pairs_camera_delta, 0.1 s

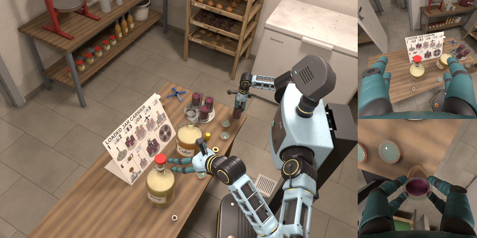R 370 -75 1852, -4 65 76, 14 -75 65, 38, tips 20 -26 130, 19 28 131, -19 28 131, -19 -28 130. L 29 128 1068, -57 -11 82, 75 -48 45, 112, tips 19 66 131, 19 -66 131, -19 -66 131, -19 66 131. Base. Camera 2198, 4 -65 -76

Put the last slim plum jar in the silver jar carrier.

R: position x=+0 y=-7 z=-7 rotation rx=-0.1 ry=+0.0 rz=+0.0 grip=-15 thumb thumb_x=-1 thumb_y=+25 thumb_z=-9 index index_x=+0 index_y=-39 index_z=-19 middle middle_x=+0 middle_y=-39 middle_z=-19 ring ring_x=+0 ring_y=+38 ring_z=-18 | L: position x=+0 y=+0 z=+0 rotation rx=+0.0 ry=+0.1 rz=-0.1 | base forward=+0 left=+0 turn_left=+0.0
